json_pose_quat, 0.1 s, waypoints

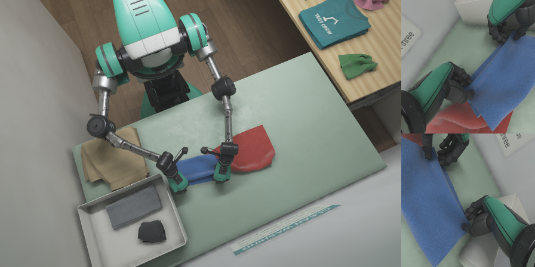R 686 -127 33, -7 -19 -98, 93 33 -13, 16, tips 15 31 125, 21 61 125, 4 62 126, -12 61 122, -27 63 109. L 711 52 33, -17 -4 -98, -86 50 13, 15, tips 15 -32 124, 21 -61 125, 4 -61 125, -13 -61 122, -27 -63 109. Base. Camera 831 -52 1206, -27 9 -96, 39 92 -2
{"right": {"position": [0.686, -0.127, 0.033], "rotation": [0.024, 0.570, 0.815, -0.097], "gripper": 0.016, "thumb": [0.015, 0.031, 0.125], "index": [0.021, 0.061, 0.125], "middle": [0.004, 0.062, 0.126], "ring": [-0.012, 0.061, 0.122], "little": [-0.027, 0.063, 0.109]}, "left": {"position": [0.711, 0.052, 0.033], "rotation": [0.086, 0.499, -0.862, -0.025], "gripper": 0.015, "thumb": [0.015, -0.032, 0.124], "index": [0.021, -0.061, 0.125], "middle": [0.004, -0.061, 0.125], "ring": [-0.013, -0.061, 0.122], "little": [-0.027, -0.063, 0.109]}, "base": [0.000, 0.000, 0.000]}

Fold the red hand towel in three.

{"right": {"position": [0.690, -0.126, 0.035], "rotation": [0.025, 0.571, 0.815, -0.092], "gripper": 0.026, "thumb": [0.015, 0.026, 0.124], "index": [0.021, 0.067, 0.125], "middle": [0.004, 0.067, 0.125], "ring": [-0.012, 0.068, 0.122], "little": [-0.027, 0.069, 0.109]}, "left": {"position": [0.715, 0.050, 0.034], "rotation": [0.083, 0.499, -0.862, -0.021], "gripper": 0.025, "thumb": [0.015, -0.026, 0.124], "index": [0.021, -0.067, 0.125], "middle": [0.004, -0.067, 0.125], "ring": [-0.013, -0.068, 0.122], "little": [-0.027, -0.070, 0.109]}}
